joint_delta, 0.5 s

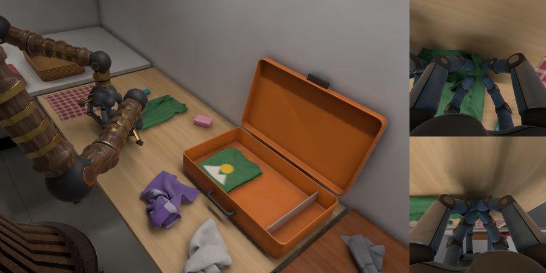R joints 57 23 -100 95 48 -69 -97, 515 71 35, -1 55 -83, -71 58 39, 7, tips 0 -14 174, 12 -2 173, 0 13 173, -14 -1 173. L joints 65 41 -114 104 37 -85 20, 512 180 21, 1 0 -100, -86 52 0, 34, tips 0 27 177, 25 0 176, -1 -26 175, -25 0 176. Torso joints 500. Base. Camera 101 -931 850, 52 59 -61, 79 -61 8

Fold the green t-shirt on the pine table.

R500500500500500500500493t500513492i480502486m501479486r521501487 L498499500494501501498473t500489496i487500495m500513496r513500495 B500500500
